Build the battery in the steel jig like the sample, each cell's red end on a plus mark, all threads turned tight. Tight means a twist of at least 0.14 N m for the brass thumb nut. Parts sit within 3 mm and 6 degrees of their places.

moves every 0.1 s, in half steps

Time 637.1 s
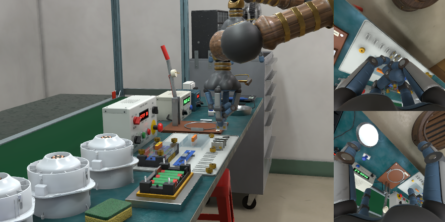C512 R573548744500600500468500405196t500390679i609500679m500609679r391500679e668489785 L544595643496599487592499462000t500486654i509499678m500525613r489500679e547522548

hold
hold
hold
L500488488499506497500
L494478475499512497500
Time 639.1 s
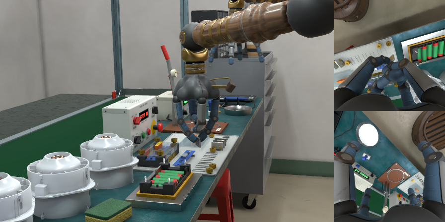C512 R573548744500600500468500405196t500390679i609500679m500609679r391500679e668489785 L518589568502600495520495402000t500486654i509499678m500525613r489500679e574505484

L467498403502536497500e537486460
L467496403504536498500e532488468
L468500404504536498500e530488472
L470504405504534498500
L473510412503532499500
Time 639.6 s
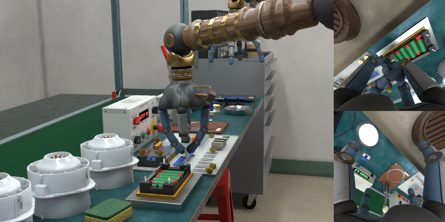C512 R573548744500600500468500405196t500390679i609500679m500609679r391500679e668489785 L508590538504600499482500402000t500486654i509499678m500525613r489500679e584502474

L480528438503528499500
L490540468500522500500
L499532487
L501516498499504502500
L502504501
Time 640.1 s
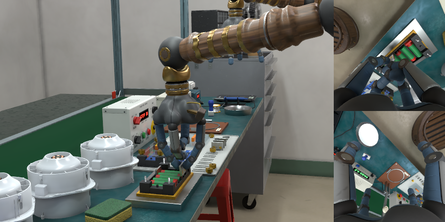C512 R572548744500600500468500405196t500390679i609500679m500609679r391500679e668489785 L505598531504600499469501405000t500486654i509499678m500525613r489500679e586506473

L503500502
hold
hold
hold
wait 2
L503498502e492496505
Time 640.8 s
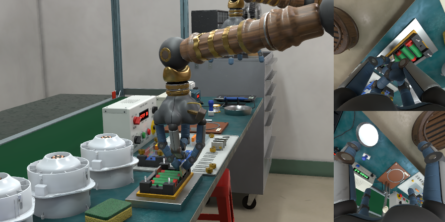C512 R573548744500600500468500405196t500390679i609500679m500609679r391500679e668489785 L505598531504600499469500405000t500486654i509499678m500525613r489500679e587506473

L502498504e492494505
hold
hold
hold
L503498495508500505500
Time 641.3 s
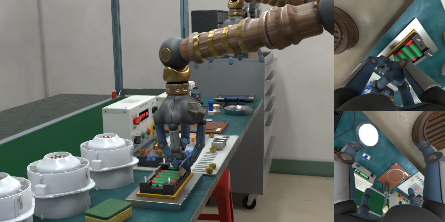C512 R573548744500600500468500405196t500390679i609500679m500609679r391500679e668489785 L505598532503600500469501405000t500486654i509499678m500525613r489500679e586505473

L504500493516502512500
L504504493515502510500
L502508497511500502500
L500510500
L502510501
